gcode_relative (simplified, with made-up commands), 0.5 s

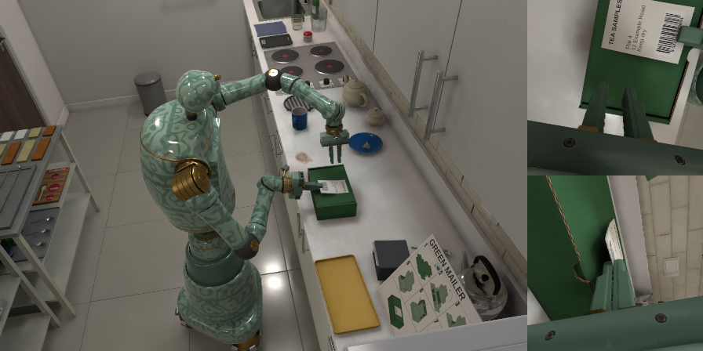R 499 -19 92, 98 4 -21, 21 1 98, 0. L 578 76 144, 3 -28 -96, -100 -4 -2, 18. Base. Camera 335 -1267 1273, -3 75 -66, 100 -3 -8

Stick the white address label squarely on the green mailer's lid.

T2 G91 G1 X5.5 Y-72.0 Z-22.9
